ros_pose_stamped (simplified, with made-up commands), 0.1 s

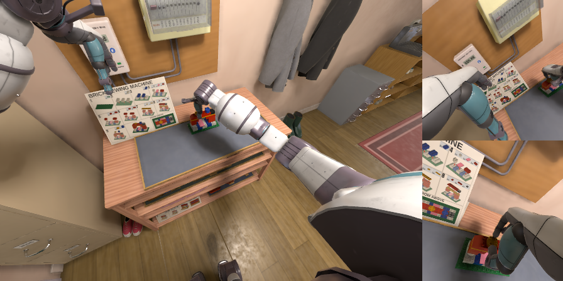R 823 -181 893, 3 5 -100, 99 -16 2, 13, tips 24 34 133, 26 80 135, 9 55 79. L 688 129 1249, 0 0 -100, -100 0 0, 119, tips 22 14 152, 30 -130 154, 6 -130 154. Camera 149 -25 1497, 59 -21 -78, -33 -94 0
right_pose: {position: {x: 0.8230, y: -0.1806, z: 0.8930}, orientation: {x: -0.762, y: -0.646, z: -0.027, w: 0.011}}
right_gripper: {position: 0.0129}
right_thumb: {thumb_x: 0.0244, thumb_y: 0.0344, thumb_z: 0.1331}
right_index: {index_x: 0.0261, index_y: 0.0800, index_z: 0.1350}
right_middle: {middle_x: 0.0086, middle_y: 0.0554, middle_z: 0.0790}
left_pose: {position: {x: 0.6881, y: 0.1291, z: 1.2488}, orientation: {x: 0.707, y: -0.707, z: -0.001, w: 0.002}}
left_gripper: {position: 0.1190}
left_thumb: {thumb_x: 0.0216, thumb_y: 0.0136, thumb_z: 0.1519}
left_index: {index_x: 0.0299, index_y: -0.1296, index_z: 0.1536}
left_middle: {middle_x: 0.0058, middle_y: -0.1302, middle_z: 0.1545}

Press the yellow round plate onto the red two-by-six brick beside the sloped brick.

right_pose: {position: {x: 0.8207, y: -0.1803, z: 0.9011}, orientation: {x: -0.763, y: -0.647, z: -0.011, w: 0.004}}
right_gripper: {position: 0.0152}
right_thumb: {thumb_x: 0.0245, thumb_y: 0.0324, thumb_z: 0.1331}
right_index: {index_x: 0.0260, index_y: 0.0830, index_z: 0.1351}
right_middle: {middle_x: 0.0086, middle_y: 0.0549, middle_z: 0.0804}
left_pose: {position: {x: 0.6881, y: 0.1289, z: 1.2490}, orientation: {x: 0.707, y: -0.707, z: -0.001, w: 0.002}}
